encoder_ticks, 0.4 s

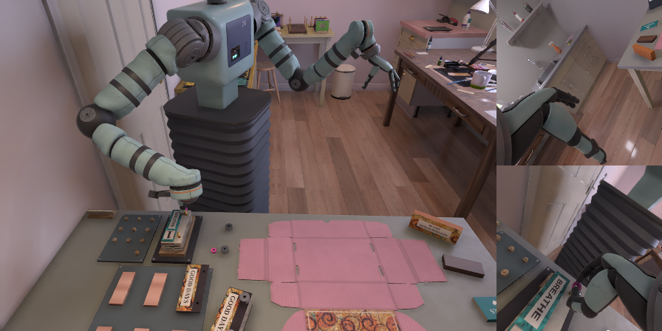R joints -37 53 7 109 123 -117 -71, 64 -425 899, -20 -7 -98, -34 94 0, 4, tips 14 26 90, 15 49 92, 5 37 55. L joints 37 2 3 104 45 -129 53, 525 183 1116, 0 0 -100, -100 0 0, 81, tips 13 10 103, 18 -89 104, 3 -90 105. Torso joints 400. Base. Camera 526 -971 1519, -34 75 -57, 92 40 -3
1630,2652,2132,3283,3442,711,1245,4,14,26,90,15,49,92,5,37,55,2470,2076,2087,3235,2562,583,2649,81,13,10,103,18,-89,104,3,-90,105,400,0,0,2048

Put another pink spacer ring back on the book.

1641,2643,2123,3269,3430,713,1238,0,15,30,89,16,45,90,5,37,55,2470,2076,2087,3236,2562,583,2649,81,13,10,103,18,-89,104,3,-90,105,400,0,0,2048
